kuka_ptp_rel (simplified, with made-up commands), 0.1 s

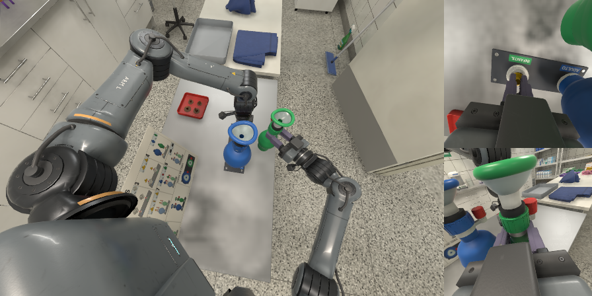R joints 36 3 -26 70 -66 3 18, 540 135 963, 5 99 -14, 100 -5 0, 38. L joints 87 43 -111 88 -64 -1 86, 520 271 818, 3 -5 -100, -76 -65 0, 11. Torso joints 398. Base. Head 49 67. Camera 198 43 1506, 25 29 -92, 76 -65 0

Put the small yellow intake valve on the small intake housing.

R: GRIP(0.0)
L: PTP_REL {A1 -0.19, A2 -0.22, A3 0.00, A4 -0.27, A5 0.13, A6 -0.03, A7 -0.04}
L: GRIP(0.0)
